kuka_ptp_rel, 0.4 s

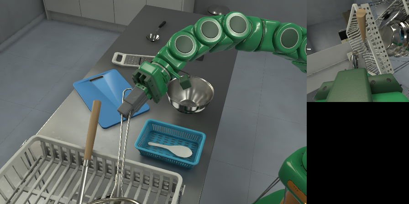R joints -2 8 16 12 24 17 36, 841 -145 1386, 86 37 -35, -35 -7 -93, 8. Camera 1016 340 1894, -33 -65 -68, -90 44 2

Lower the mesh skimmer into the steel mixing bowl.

PTP_REL {A1 2.17, A2 -0.97, A3 -0.33, A4 0.78, A5 -1.63, A6 -0.10, A7 0.41}
GRIP(0.0)
